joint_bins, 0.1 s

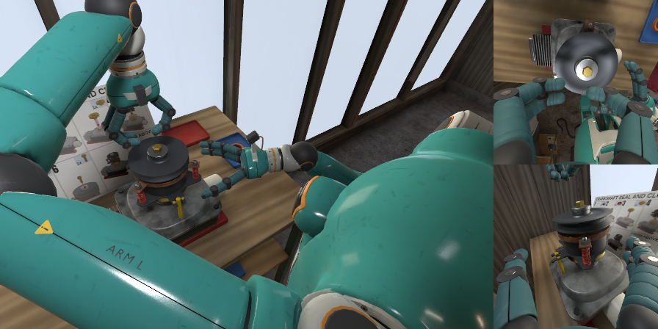R joints 20 21 -29 131 -153 42 -83, 423 37 228, 63 77 -10, 76 -64 -10, 126, tips 0 -82 142, 12 80 143, -12 80 143. L joints 105 51 -68 84 -77 102 -42, 496 127 327, -1 0 -100, -17 -98 0, 28, tips 0 23 130, 12 -22 131, -12 -22 131. Torso joints 478. Base. Camera 72 326 708, 44 -55 -71, -74 -67 7

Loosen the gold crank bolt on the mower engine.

128 128 128 128 128 128 128 255 128 128 128 128 128 128 128 128 128 127 127 129 128 127 129 112 55 128 127 127 128 128 128 128 128 128 128 128 128 128
